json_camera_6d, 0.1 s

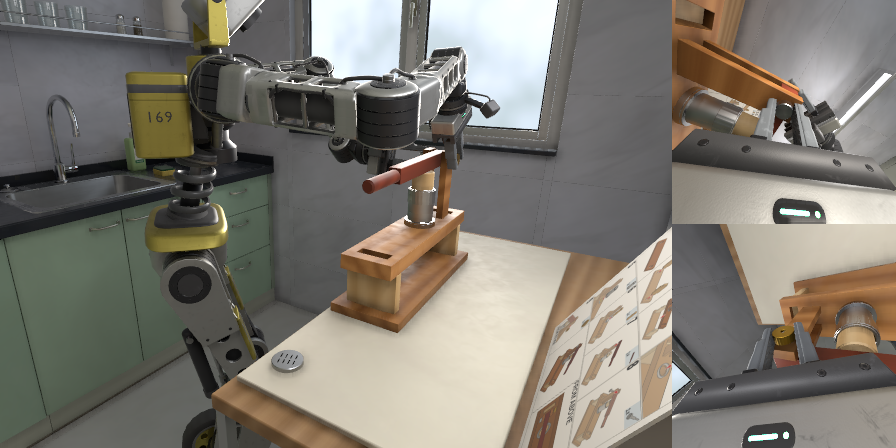R 259 -142 933, 24 74 63, -49 65 -58, 28. L 193 -153 977, 84 19 -51, 16 -98 -10, 23. Camera 421, 1 -95 -31
{"right": {"position": [0.259, -0.142, 0.933], "rotation": [0.838, 0.170, -0.519, -0.490, 0.653, -0.577], "gripper": 0.028}, "left": {"position": [0.193, -0.153, 0.977], "rotation": [0.519, -0.005, 0.855, 0.157, -0.983, -0.100], "gripper": 0.023}}

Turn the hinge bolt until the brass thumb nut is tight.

{"right": {"position": [0.258, -0.143, 0.934], "rotation": [0.841, 0.169, -0.514, -0.515, 0.544, -0.663], "gripper": 0.000}, "left": {"position": [0.193, -0.155, 0.977], "rotation": [0.517, -0.005, 0.856, 0.155, -0.983, -0.100], "gripper": 0.000}}
